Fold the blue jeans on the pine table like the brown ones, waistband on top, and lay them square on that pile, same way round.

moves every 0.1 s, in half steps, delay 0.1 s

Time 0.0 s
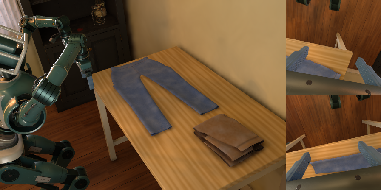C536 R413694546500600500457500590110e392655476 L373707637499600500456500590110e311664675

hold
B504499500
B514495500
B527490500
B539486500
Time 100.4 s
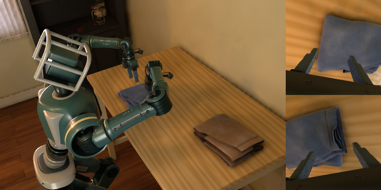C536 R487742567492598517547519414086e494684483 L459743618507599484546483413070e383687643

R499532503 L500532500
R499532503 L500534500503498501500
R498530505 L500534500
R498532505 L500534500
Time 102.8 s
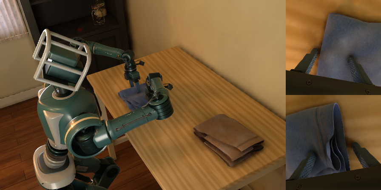C536 R486759569492598517547519414086e496692486 L459761618507599487547485413070e385693644

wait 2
R499506503500500500494 L502506499498502501496
R498506505501500502500 L503506497
R497504508503500503490 L502504495497500499494
R496504506505500502500 L504504494
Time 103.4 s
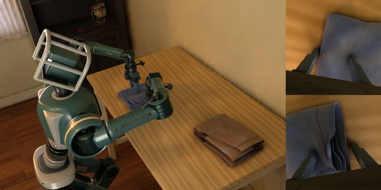C536 R486759570491598518547520414076e496692486 L460761617507599486547484413061e385693644

R498502505504500500494 L502504495497500499494
R497504508503500503500 L502504495
R498504507503500503493 L503504497496500500496
R496504506505500502500 L502504495
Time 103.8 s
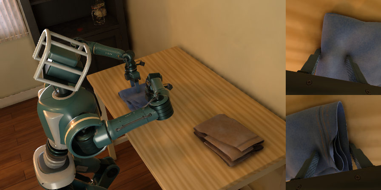C536 R485759571490597521546523414064e496693486 L460761616508598484547482414053e385693644

R498502505505500502494 L502504495497500499494
R497504508505500502500 L503504492497500497500
R498504507505500502495 L502504495495500498496
R497504508505500502500 L502504495495500498500
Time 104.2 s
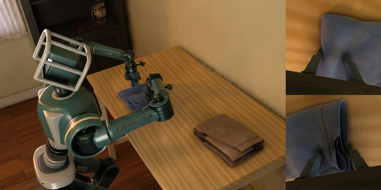C536 R485759572489596524546527415054e496694485 L461761615509598482547480414044e385693644

R498502505505500502493 L503504497495500498494
R497504508508500503500 L504504494495502498500
R496502506508500503495 L502504495495502498495
R497502508508500505500 L502504495493500498500
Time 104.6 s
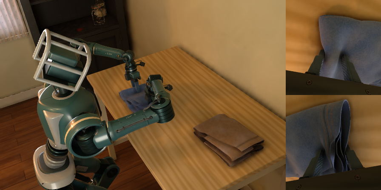C536 R484759573486595529545532417043e497695483 L461761614511597478546475415035e384694644

R497502508508500505494 L502504495493500498495
R497502508510500505500 L502504495492500497500
R498502505510500505493 L502504495492500497494
R497502508513500506500 L502504495492500497500
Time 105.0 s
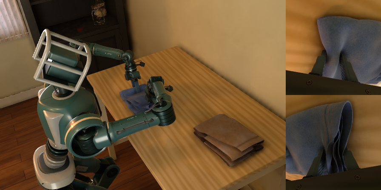C536 R484758575483592536544539419032e498697481 L462761613514595472545469416027e383696644

R496504506514500508494 L501504497490500497494
R496502506514500509500 L502504495488500496500
R496502506511500506492 L503506497487500494493
R496500506 L503504497487500494500
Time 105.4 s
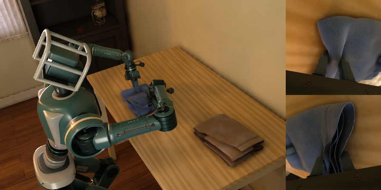C536 R483758576479587545542549424022e499701477 L462760612517592464544461419021e381698645

R497504503503500501493 L501504497490500495490
L501504497495500498490
hold
hold
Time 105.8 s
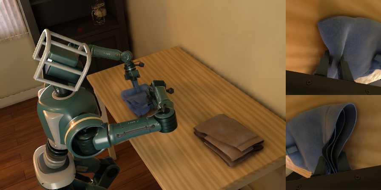C536 R483758576478586546541551424018e499701476 L463760612519590460543456421019e379699645

R500506500497500499491 L499506498501500502490
R500506500497500499491
L500506500
hold
R500506500 L500506500501500502491
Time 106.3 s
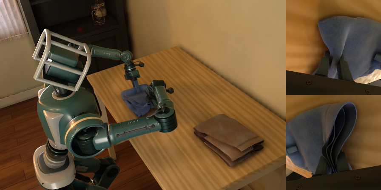C536 R483758576479586546541551424015e499701477 L463760612519590460543456421017e380699645

hold
hold
L498506501
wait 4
R499506498
hold
hold
R502508499498498501500
hold
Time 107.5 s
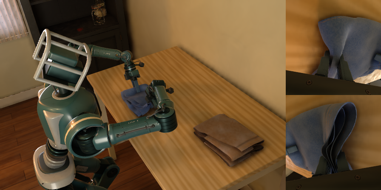C536 R483757576478586546542551425015e499701476 L463760612519590460543455422017e379699645

R500506500
hold
R500504500 L498504501
R501500497 L499498503500500500500
R501494497500500500500 L499492503497500499500
